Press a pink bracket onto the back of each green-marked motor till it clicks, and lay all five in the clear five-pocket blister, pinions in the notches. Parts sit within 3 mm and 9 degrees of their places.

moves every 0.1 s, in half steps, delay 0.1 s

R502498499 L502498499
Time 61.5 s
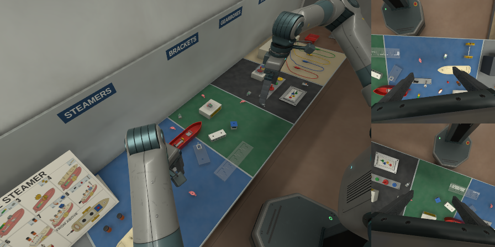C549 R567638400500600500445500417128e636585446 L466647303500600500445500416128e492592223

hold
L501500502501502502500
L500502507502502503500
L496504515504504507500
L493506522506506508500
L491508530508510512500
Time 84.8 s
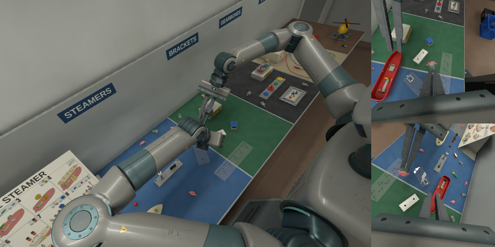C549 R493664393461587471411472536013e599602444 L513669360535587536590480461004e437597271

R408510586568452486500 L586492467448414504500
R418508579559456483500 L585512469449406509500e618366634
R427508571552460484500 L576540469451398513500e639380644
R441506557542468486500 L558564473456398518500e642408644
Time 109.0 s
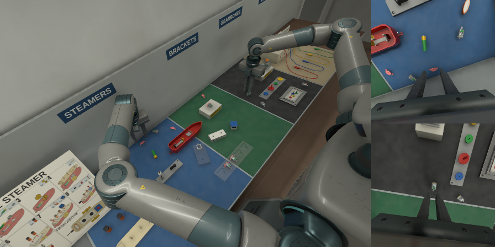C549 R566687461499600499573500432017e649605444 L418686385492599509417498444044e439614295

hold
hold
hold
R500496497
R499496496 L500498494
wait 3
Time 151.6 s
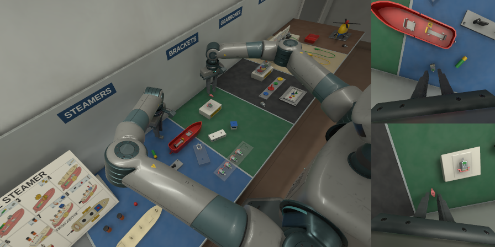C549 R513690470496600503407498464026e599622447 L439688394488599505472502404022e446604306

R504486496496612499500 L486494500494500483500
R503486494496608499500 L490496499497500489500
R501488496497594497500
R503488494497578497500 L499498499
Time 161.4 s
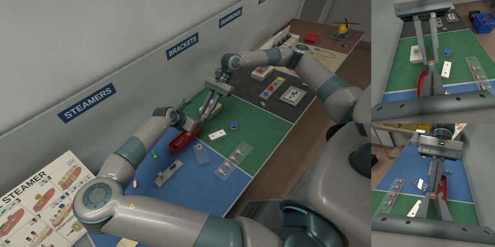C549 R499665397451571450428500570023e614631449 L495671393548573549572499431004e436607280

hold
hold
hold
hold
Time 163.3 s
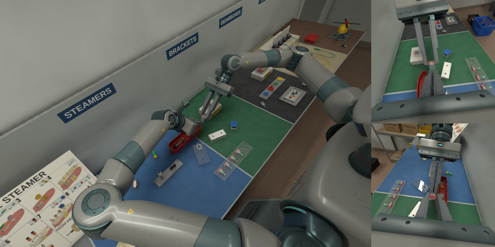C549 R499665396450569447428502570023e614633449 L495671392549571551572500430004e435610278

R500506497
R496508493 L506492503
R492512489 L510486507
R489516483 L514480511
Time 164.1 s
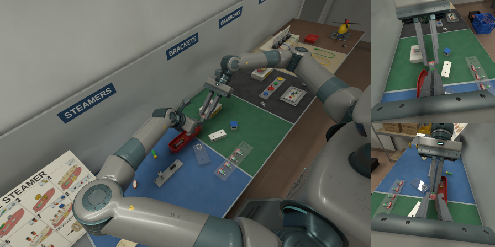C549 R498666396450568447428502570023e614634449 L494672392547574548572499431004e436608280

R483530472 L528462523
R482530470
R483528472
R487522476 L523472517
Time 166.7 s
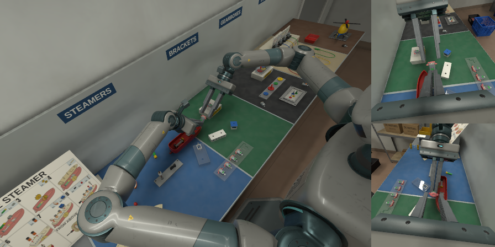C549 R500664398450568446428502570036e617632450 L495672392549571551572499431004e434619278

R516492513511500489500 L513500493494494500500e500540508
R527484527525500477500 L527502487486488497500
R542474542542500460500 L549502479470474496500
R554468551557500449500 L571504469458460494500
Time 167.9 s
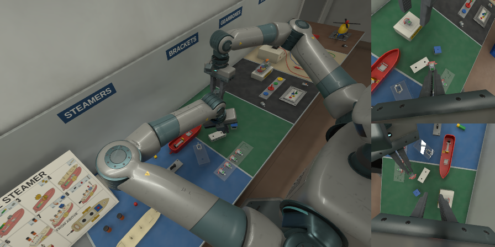C549 R515653414496600496429500570036e598600443 L525674379524593527597475501004e447598304

L609520445456408518500
L598534450463416520500
L579548457472426520500
L554564469480448514500
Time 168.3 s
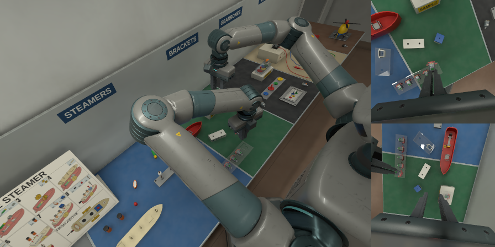C549 R517652415500600500429500570036e596597442 L542677370506599510585490552004e468583325

L531574480489468508500
L516566490
L506550494499494501500
L504530496
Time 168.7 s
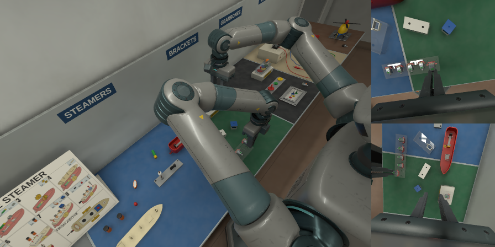C549 R517652415500600500429500570036e596597442 L549688367498600501571501571004e480584336

hold
hold
L500500497
hold
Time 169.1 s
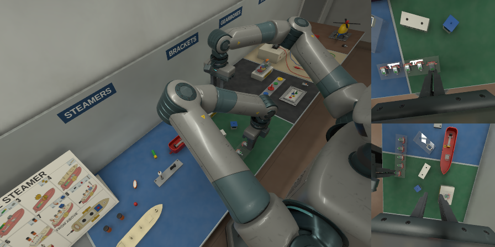C549 R517652415500600500429500570036e596597442 L550692367497600501570501571004e481586338

hold
hold
hold
R500500494
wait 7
L499504499497500494500
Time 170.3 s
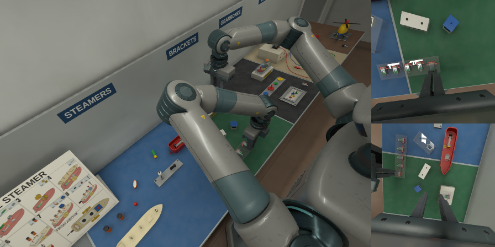C549 R517652415500600500429500570036e596597442 L550692367497600501570501571004e481586338

L499512499494500489500
L499518499493500487500
L499520499493500487500
L501518499
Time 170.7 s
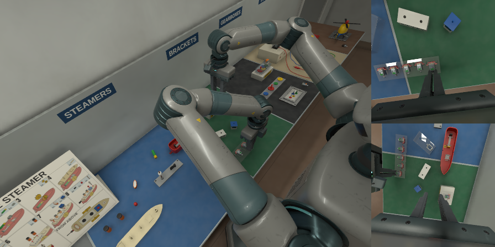C549 R517652415500600500429500570036e596597442 L549694367502600498570500571004e478590337

L501514499
hold
L500504497500500500512
L500500497
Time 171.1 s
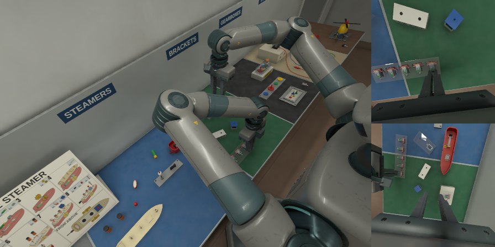C549 R517652415500600500429500570036e596597442 L550696367505600496570499571004e476593337

hold
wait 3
L500484497
L500466497
L500434497501500501500
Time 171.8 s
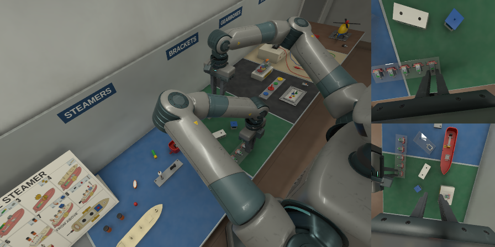C549 R517652415500600500429500570036e596597442 L550696367505600496570499571016e476593337

L499410499503500503500
L499400499506500506500e507428467
L499404499507500507500
L499424499
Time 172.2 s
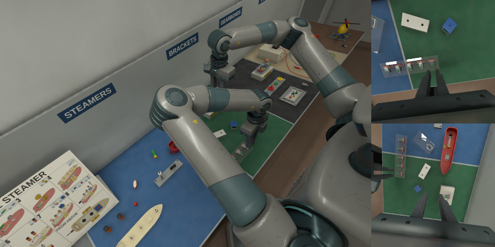C549 R517652415500600500429500570036e596597442 L549684367504600497570499571016e476585334

L499446499504500504500
L499470499
hold
hold
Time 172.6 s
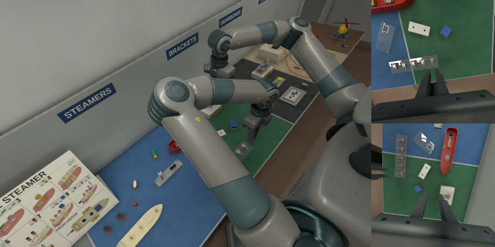C549 R517652415500600500429500570036e596597442 L549674367501600500570499571016e478577330

hold
hold
hold
hold
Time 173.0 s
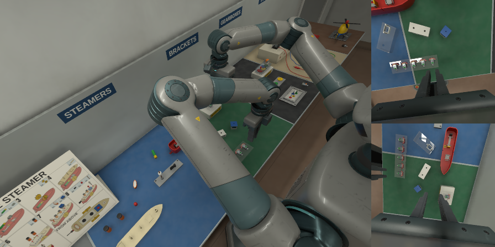C549 R517652415500600500429500570036e596597442 L549674367501600500570499571016e478577330

hold
hold
hold
hold
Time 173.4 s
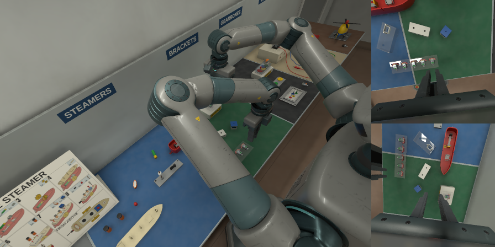C549 R517652415500600500429500570036e596597442 L549674367501600500570499571016e478577330

done
